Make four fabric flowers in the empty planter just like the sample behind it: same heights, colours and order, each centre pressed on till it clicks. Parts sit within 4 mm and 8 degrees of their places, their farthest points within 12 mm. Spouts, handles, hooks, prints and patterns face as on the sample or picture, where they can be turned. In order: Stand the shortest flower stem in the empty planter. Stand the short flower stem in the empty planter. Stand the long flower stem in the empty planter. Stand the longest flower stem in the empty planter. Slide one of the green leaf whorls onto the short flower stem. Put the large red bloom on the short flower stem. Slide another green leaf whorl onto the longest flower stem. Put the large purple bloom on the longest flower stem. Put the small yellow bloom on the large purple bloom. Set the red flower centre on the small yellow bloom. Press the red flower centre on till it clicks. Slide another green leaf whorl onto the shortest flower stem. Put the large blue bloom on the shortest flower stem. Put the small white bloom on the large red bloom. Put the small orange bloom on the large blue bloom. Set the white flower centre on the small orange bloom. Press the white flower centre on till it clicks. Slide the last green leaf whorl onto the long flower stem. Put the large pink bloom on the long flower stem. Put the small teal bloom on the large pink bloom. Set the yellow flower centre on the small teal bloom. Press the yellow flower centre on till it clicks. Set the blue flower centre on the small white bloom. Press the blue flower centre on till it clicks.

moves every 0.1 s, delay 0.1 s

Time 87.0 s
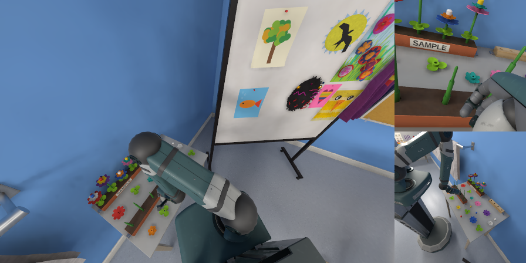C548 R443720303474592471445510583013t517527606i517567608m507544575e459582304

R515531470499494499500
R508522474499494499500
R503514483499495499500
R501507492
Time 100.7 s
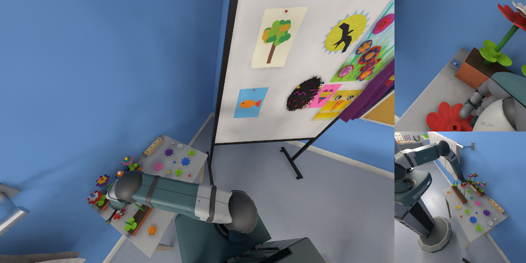C548 R374737291502597475414514548012t517528606i517566608m507543574e445608285

R500505500
hold
hold
hold
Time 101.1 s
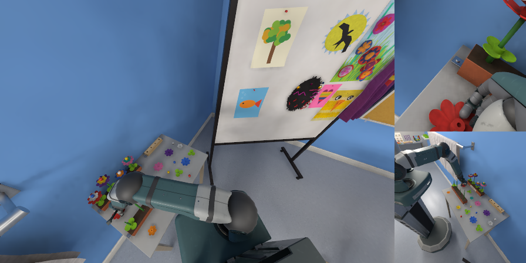C548 R374739291502597475414514548012t517528606i517566608m507543574e445610285

Rt501505500i501494500
hold
Rt500504500
Rt500502500i501494500
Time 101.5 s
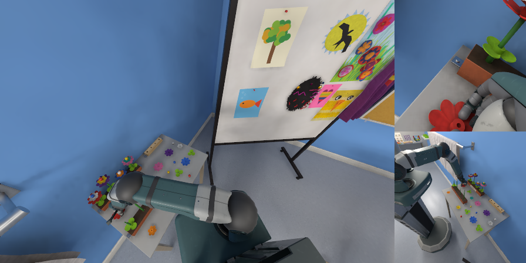C548 R374739291501597475414514548006t518531606i518562608m507543574e445610285

Rt499497500i500498499
Rt500500499i500497498m500500499
Rt500502498m500500497
Rt501504498i501497498
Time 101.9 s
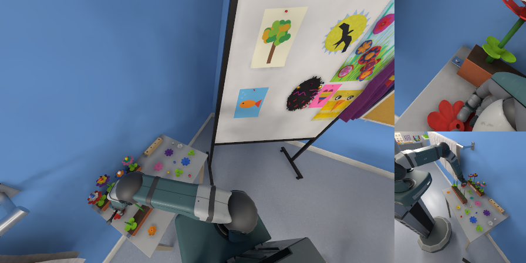C548 R374739291501597475414514548006t517530607i518559608m507543574e445610285

R501496500t501504499m500500497
R501489500i501496499m500500497
R506477500m500500497
R514465498m500500497
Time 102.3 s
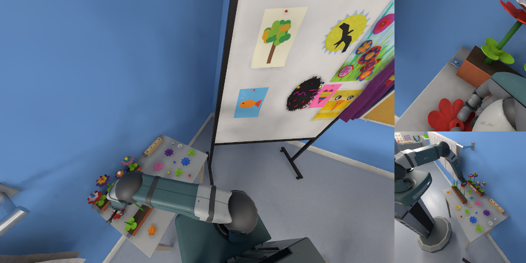C548 R374737291501597475414514549004t518532606i519559608m507543570e445608285

R523455496m500500497
R529452493
R533451492
R534452491m500501498
